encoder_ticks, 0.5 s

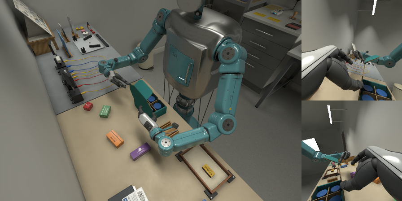R joints 29 19 -7 76 109 -90 -31, 432 -118 173, -50 77 -40, 60 64 47, 39, tips 15 10 125, 15 84 125, 6 43 74. L joints 36 33 -32 75 130 -77 -39, 433 118 173, -52 -76 -40, -60 65 -47, 39, tips 15 -10 125, 15 -84 125, 6 -44 74. Torso joints 333. Base. Camera 710 560 835, -37 -55 -74, -83 56 0
2381,2265,1963,2915,3284,1022,1700,39,15,10,125,15,84,125,6,43,74,2455,2426,1688,2901,3524,1176,1607,39,15,-10,125,15,-84,125,6,-44,74,333,0,0,2048

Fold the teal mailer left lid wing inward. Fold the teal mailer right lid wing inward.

2367,2257,1952,2932,3280,1036,1745,39,15,9,125,15,85,125,6,43,74,2445,2422,1679,2918,3522,1196,1649,39,15,-10,125,15,-84,125,6,-44,74,333,0,0,2048
